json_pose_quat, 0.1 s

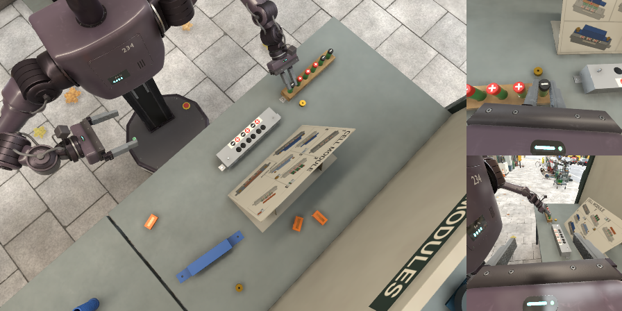R 306 -102 1184, 3 95 -33, 99 3 16, 110. L 380 506 899, 76 1 -65, 1 -100 0, 20. Base. Camera 715 -10 1976, -21 14 -97, 57 82 0
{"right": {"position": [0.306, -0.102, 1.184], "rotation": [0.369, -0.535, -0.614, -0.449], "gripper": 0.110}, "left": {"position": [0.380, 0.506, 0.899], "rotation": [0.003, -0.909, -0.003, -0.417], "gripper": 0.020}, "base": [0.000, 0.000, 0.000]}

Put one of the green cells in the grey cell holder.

{"right": {"position": [0.305, -0.102, 1.184], "rotation": [0.369, -0.534, -0.614, -0.449]}, "left": {"position": [0.379, 0.503, 0.931], "rotation": [-0.002, -0.908, 0.002, -0.420], "gripper": 0.000}}
